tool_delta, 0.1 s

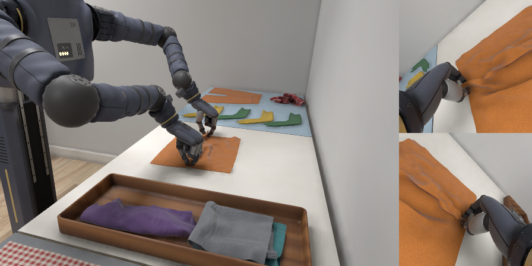R -16 387 808, 1 100 0, 99 -1 -14, 0, tips 15 41 122, 16 56 124, 7 45 63, -10 43 56, -22 42 51. L 40 387 1057, -1 100 0, -98 -1 18, 0, tips 16 -40 123, 16 -55 124, 7 -45 63, -10 -43 56, -22 -41 51. Base. Camera 401, 1 34 94, 100 -4 0

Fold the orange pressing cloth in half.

R499501486500500500500t501511496i502489496m500500500r500500500l500500500 L500500486500500500500t501490496i502510496m500500500r500500500l500500500 B500500500
